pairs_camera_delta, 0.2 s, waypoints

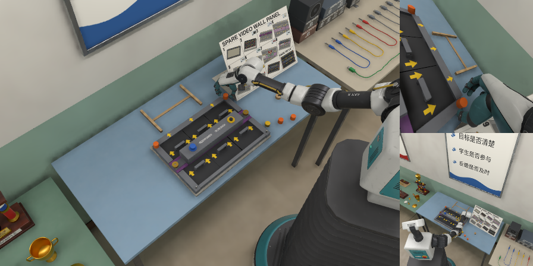R 119 -182 1706, 1 56 83, -95 -27 19, 40, tips 15 19 124, 24 74 125, 6 74 125, -10 41 62, -21 39 57. Base. Camera 1367, -1 -57 -82

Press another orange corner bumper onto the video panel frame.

position x=+1 y=-14 z=-20 grip=+1 thumb thumb_x=+0 thumb_y=+0 thumb_z=+0 index index_x=+0 index_y=+0 index_z=+0 ring ring_x=+0 ring_y=+0 ring_z=+1 little little_x=+0 little_y=+0 little_z=+1
